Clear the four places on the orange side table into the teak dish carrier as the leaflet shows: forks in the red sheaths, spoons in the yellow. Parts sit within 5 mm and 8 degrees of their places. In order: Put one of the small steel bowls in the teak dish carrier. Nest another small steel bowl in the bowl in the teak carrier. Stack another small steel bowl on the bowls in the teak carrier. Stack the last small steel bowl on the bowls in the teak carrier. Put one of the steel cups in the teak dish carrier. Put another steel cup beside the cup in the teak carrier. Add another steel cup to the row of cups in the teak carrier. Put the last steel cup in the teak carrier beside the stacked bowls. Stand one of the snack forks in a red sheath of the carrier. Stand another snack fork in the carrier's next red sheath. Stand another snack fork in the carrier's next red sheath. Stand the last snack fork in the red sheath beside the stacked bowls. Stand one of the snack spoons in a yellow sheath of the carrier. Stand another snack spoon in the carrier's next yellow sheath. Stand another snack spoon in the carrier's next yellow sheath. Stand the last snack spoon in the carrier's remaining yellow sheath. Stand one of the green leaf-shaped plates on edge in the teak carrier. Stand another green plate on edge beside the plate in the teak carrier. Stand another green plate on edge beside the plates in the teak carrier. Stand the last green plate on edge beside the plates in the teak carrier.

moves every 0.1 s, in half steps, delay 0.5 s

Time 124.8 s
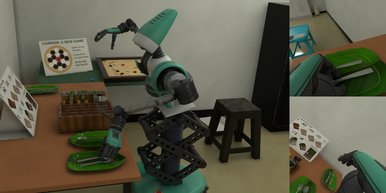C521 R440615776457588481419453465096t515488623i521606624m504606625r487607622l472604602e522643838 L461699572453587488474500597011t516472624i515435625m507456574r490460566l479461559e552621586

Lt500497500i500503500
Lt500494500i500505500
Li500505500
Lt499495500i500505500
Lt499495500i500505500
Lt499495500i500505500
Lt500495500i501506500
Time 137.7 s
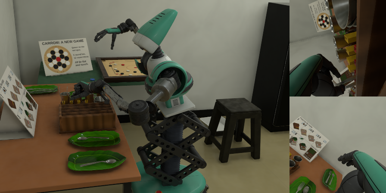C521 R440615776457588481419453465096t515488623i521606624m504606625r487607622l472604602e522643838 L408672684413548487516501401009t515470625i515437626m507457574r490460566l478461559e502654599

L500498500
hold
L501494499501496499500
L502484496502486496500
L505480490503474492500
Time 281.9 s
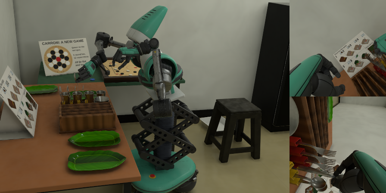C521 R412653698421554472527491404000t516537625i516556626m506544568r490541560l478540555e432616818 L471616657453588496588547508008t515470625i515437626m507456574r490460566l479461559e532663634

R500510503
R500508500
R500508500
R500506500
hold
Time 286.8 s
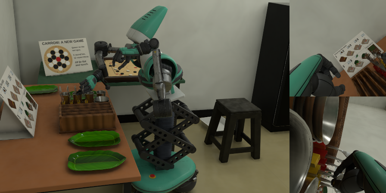C521 R412673700416547472528492404001t515535625i516559626m506544568r490541560l478540555e429632818 L471616657453588496588547508008t515470625i515437626m507456574r490460566l479461559e532663634

R520490506i500499500m500500502r500500502
R528476510i500499500m500500502r500500502e501480504
R532458511
R531454510m500500502r500499501
R522460506r500499501
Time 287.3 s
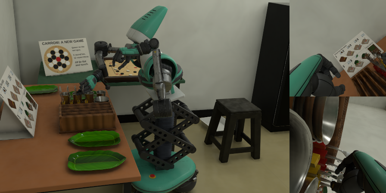C521 R412673700416547472528492404009t515530624i515564625m506544571r490541563l478539558e429632818 L471616657453588496588547508008t515470625i515437626m507456574r490460566l479461559e532663634

R513474505
hold
R500496500
R500498500
hold
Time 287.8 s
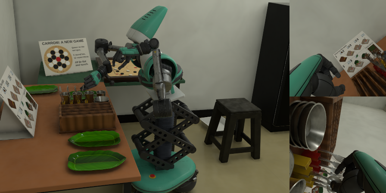C521 R419665702416547471528492404009t515530624i515563626m507544574r490541565l479539559e430627819 L471616657453588496588547508008t515470625i515437626m507456574r490460566l479461559e532663634

R501494504502502496500t500498500i499502500
R501482507505502487500
R501480521509504475500i500502500e511458515
R499490540513506461500e516454535
R495504556516508452500
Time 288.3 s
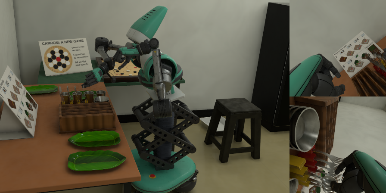C521 R421662702416547472528492404009t515530624i515563625m507544575r490540566l479539559e430625819 L471616657453588496588547508008t515470625i515437626m507456574r490460566l479461559e532663634

R488518566516508447500
R479528571516508444500
R472534575516506444500
R467540579515504443500
R462544582512502442500
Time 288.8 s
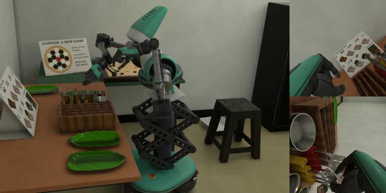C521 R421660708425563478523494403011t515528624i515565625m507544575r490540566l479539559e432618824 L471616657453588496588547508008t515470625i515437626m507456574r490460566l479461559e532663634

R455546583512498442500
R450548585512494442500
R450546585511490444500e494538497
R450546585511486444500e488534481
R452548580510484447500e479536460
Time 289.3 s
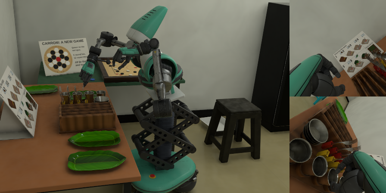C521 R416669728464593494514499401012t515528624i515565625m507544575r490540566l479539559e437619838 L471616657453588496588547508008t515470625i515437626m507456574r490460566l479461559e532663634

R456554573512484448500e475540441
R468552557510484458500e477534437
R485550533510488472500
R495536515508492485500
R501516504
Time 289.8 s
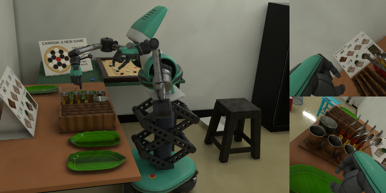C521 R404681751516599504520501402012t515528624i515565625m507544575r490540566l479539559e436631840 L471616657453588496588547508008t515470625i515437626m507456574r490460566l479461559e532663634

hold
hold
R500500500
R500502500
R503504500
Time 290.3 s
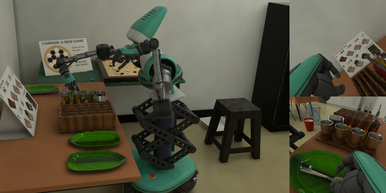C521 R398693764546588515531500405012t515528624i515565625m507544575r490540566l479539559e431639827 L471616657453588496588547508008t515470625i515437626m507456574r490460566l479461559e532663634

R504506499
R506508497
R506508497
R504508499
R504508499
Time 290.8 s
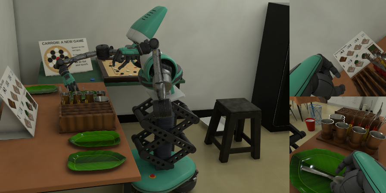C521 R398694764546587516532501405012t515528624i515565625m507544575r490540566l479539559e431640827 L471616657453588496588547508008t515470625i515437626m507456574r490460566l479461559e532663634

R503510500
R501510501
R500512500
R500512500
R500510500
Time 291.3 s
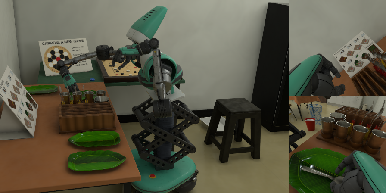C521 R400696763546587516532501405012t515528624i515565625m507544575r490540566l479539559e431640827 L471616657453588496588547508008t515470625i515437626m507456574r490460566l479461559e532663634

R500510500
R501498501
hold
hold
hold
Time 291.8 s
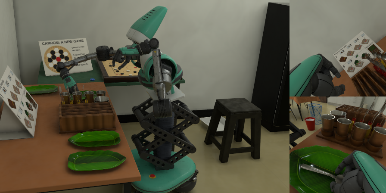C521 R400699763546587516532501405011t515528624i515565625m507544575r490540566l479539559e432642827 L471616657453588496588547508008t515470625i515437626m507456574r490460566l479461559e532663634

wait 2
R500500500t500504500i500496500
Rt500505500i500495500
Rt500505500i500495500
Rt500504500i501494500
Rt500504500i501494500
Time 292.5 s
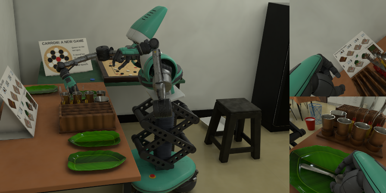C521 R400699763546587516532501405012t515528624i515565625m507544575r490540566l479539559e432642827 L471616657453588496588547508008t515470625i515437626m507456574r490460566l479461559e532663634

Rt500504500i501494500
Rt500501500i500497500
Rt500503499i501496498m500500498r500500499l500500499
Rm500500497r500500497l500500498
Rt500506498i501494498m500500497l501500497
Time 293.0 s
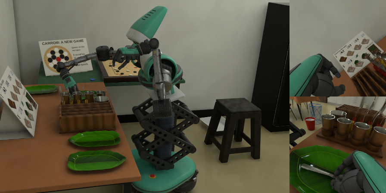C521 R400699763546587516532501405003t515534624i516559626m507544575r490540566l479539559e432642827 L471616657453588496588547508008t515470625i515437626m507456574r490460566l479461559e532663634

Ri500495499m500500497r500500497
Rm500500497r500501498l500501498
Rm500500497r500501498
R500496500
R500484500
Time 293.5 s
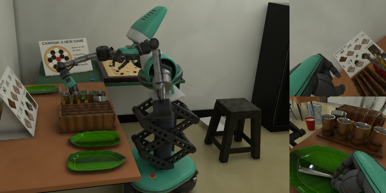C521 R400699763546587516532501405000t515535624i517555625m507544572r490540564l479539558e432642827 L471616657453588496588547508008t515470625i515437626m507456574r490460566l479461559e532663634

R501478501
R501484501
hold
hold
R503478494497504508500
